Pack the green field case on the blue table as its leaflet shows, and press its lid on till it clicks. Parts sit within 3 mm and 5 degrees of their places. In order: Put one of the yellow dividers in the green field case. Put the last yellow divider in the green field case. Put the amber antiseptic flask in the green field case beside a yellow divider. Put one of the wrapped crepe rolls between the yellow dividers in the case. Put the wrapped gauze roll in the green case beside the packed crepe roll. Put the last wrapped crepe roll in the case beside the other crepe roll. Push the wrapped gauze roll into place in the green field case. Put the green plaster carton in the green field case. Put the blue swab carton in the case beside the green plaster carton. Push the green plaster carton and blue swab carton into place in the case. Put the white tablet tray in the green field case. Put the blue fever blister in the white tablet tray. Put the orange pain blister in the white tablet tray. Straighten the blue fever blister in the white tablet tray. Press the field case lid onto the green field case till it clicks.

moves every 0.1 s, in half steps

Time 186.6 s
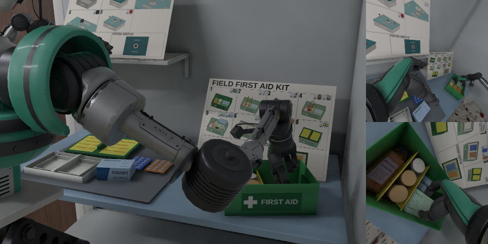C517 R568610471524591465510533594051t515514624i523580625m506580625r491540566l479539559e516565393 L438528528571555456443507418096t515512623i521394624m504394625r487393622l472396602e330565517

R497416512501500502500t500486500i500514500m500514500
R486408508502500504500t500487500i500512500m500513500
R456424513504500505500i500507500
R420454523507502506500m500503500
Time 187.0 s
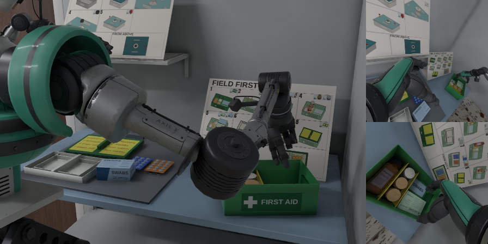C517 R564593474523592467509532594080t515499624i523594625m506595625r491540566l479539559e519560394 L438528528571555456443507418096t515512623i521394624m504394625r487393622l472396602e330565517

R400478527508502507500
R398488531506502508500
R397496533505502506500
R396500536505502506500
